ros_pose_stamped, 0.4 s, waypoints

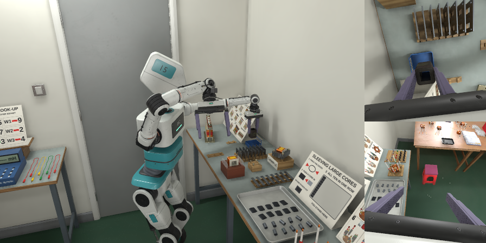R 430 -257 466, 27 -58 -77, -91 -42 0, 128. L 528 565 127, -1 -1 -100, -84 -55 1, 49. Base. Camera 728 -1478 1060, -33 86 -38, 94 33 -5
right_pose: {position: {x: 0.4301, y: -0.2569, z: 0.4660}, orientation: {x: 0.793, y: -0.505, z: 0.288, w: 0.185}}
right_gripper: {position: 0.1280}
left_pose: {position: {x: 0.5276, y: 0.5654, z: 0.1268}, orientation: {x: 0.880, y: -0.475, z: -0.003, w: 0.005}}
left_gripper: {position: 0.0488}
base: {forward: 0.0000, left: 0.0000, turn_left: 0.000}

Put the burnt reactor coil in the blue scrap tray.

right_pose: {position: {x: 0.4290, y: -0.2573, z: 0.4663}, orientation: {x: 0.793, y: -0.505, z: 0.288, w: 0.185}}
left_pose: {position: {x: 0.5287, y: 0.5672, z: 0.1193}, orientation: {x: 0.880, y: -0.475, z: 0.000, w: 0.001}}
left_gripper: {position: 0.0387}
